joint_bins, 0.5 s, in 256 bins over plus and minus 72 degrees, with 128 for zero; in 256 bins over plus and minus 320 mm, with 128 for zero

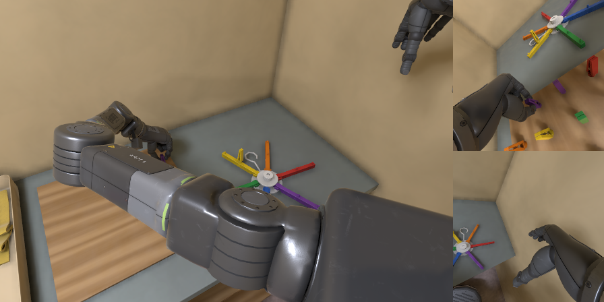R joints 126 9 -82 84 -92 97 -106, 435 45 505, -1 0 -100, 100 0 -1, 96, tips 15 -12 123, 21 106 124, 4 106 125, -13 107 122, -28 104 102. L joints 63 78 -92 56 144 -54 -87, 399 599 55, 0 0 -100, -77 63 0, 2, tips 15 -33 124, 16 -57 125, 7 -43 74, -10 -40 65, -22 -39 59. Torso joints 387. Base. Camera -176 200 741, 69 21 -69, 33 -94 4

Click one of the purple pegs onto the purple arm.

128 128 128 128 128 128 128 255 128 128 128 128 128 128 128 128 128 128 128 128 128 128 128 132 131 129 133 123 126 132 1 128 126 127 128 129 128 128 128 127 128 128 126 128 128 127 128 128 128 128
